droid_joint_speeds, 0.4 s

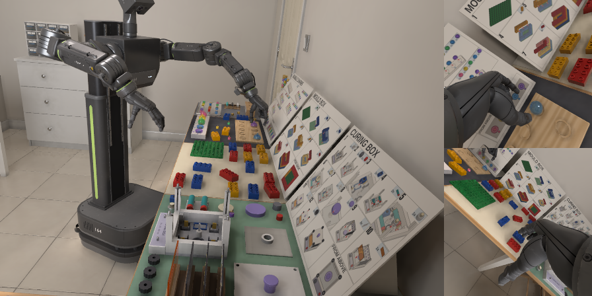R joints -35 107 24 80 131 -51 -43, 520 -485 166, 0 0 -100, 87 49 0, 81, tips 13 -10 103, 18 89 104, 3 90 105, -11 90 102, -24 88 86. L joints 97 8 -118 52 82 -49 56, 712 58 89, -1 0 -100, -100 -2 1, 31, tips 13 -9 105, 13 -69 105, 5 -37 62, -9 -34 55, -18 -33 50. Torso joints 635. Base. Camera 1171 -1316 515, -39 85 -36, 90 44 8

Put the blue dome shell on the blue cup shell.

[0.00, 0.00, 0.00, 0.00, 0.00, 0.00, 0.00, 0.00, 0.000, 0.000, 0.000, 0.000, 0.000, 0.000, 0.000, 0.000, 0.000, 0.000, 0.000, 0.000, 0.000, 0.000, 0.000, -0.02, -0.01, 0.01, -0.03, -0.01, 0.01, -0.01, 0.62, 0.000, 0.000, 0.000, 0.000, 0.000, 0.000, 0.000, 0.000, 0.000, 0.000, 0.000, 0.000, 0.000, 0.000, 0.000, 0.000, 0.000, 0.000, 0.000]
